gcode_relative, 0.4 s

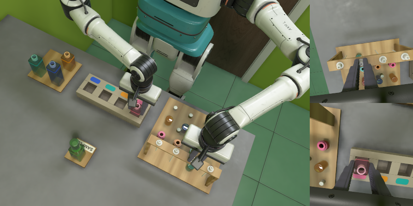R 436 76 63, 0 0 -100, 6 -100 0, 38. L 529 333 151, 0 0 -100, 6 -100 0, 11. Base. Camera 869 256 1008, -46 -13 -88, -49 86 13

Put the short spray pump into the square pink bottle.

T1 G91 G1 X0.0 Y0.3 Z-2.9 A0.0 B0.0 C0.0 S52.7
T2 G91 G1 X0.0 Y0.0 Z0.0 A0.0 B0.0 C0.0 S8.3
